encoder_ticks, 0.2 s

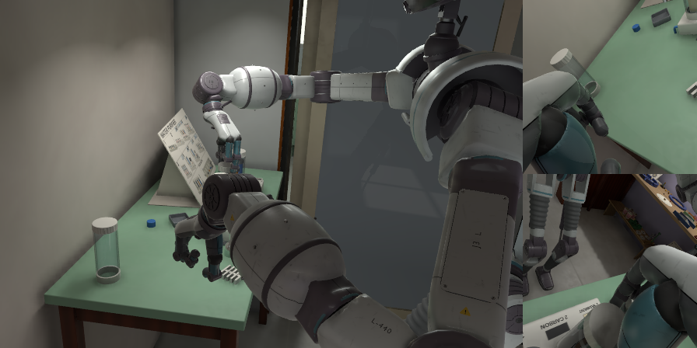R joints 94 54 -77 94 118 -91 -91, 628 -252 206, 1 1 -100, -65 76 0, 39, tips 21 17 153, 21 98 154, 9 54 92. L joints 36 60 -24 129 54 -67 15, 562 250 133, 0 0 -100, -85 53 0, 18, tips 24 -31 133, 25 -86 136, 9 -54 93. Torso joints 498. Base. Camera 315 1028 663, 15 -93 -34, -98 -18 6
3122,2661,1176,3119,3386,1009,1013,39,21,17,153,21,98,154,9,54,92,2457,2734,1774,3513,2667,1286,2216,18,24,-31,133,25,-86,136,9,-54,93,498,0,0,2048

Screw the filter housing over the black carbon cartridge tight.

3158,2597,1138,3083,3365,854,804,39,21,17,153,21,98,154,9,54,92,2458,2735,1775,3514,2669,1286,2217,18,24,-31,133,25,-85,135,9,-54,93,497,0,0,2048
